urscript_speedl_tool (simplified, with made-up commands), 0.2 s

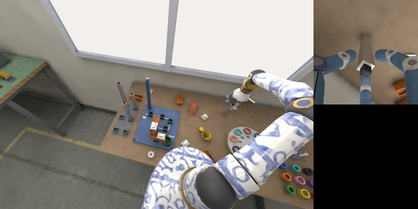R 500 688 469, 0 100 0, -99 0 -11, 34, tips 0 -25 147, 22 13 146, -22 12 147. Base. Camera 814, 0 82 57, 100 0 0

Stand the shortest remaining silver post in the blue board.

speedl(in_tool([0.000, 0.000, 0.000, 0.00, 0.00, 0.00]), a=5)
rq_move(213)
set_thumb([0.000, 0.041, 0.000])
set_index([-0.036, -0.021, 0.000])
set_middle([0.018, -0.010, 0.002])
set_base([0.000, 0.000, 0.00])
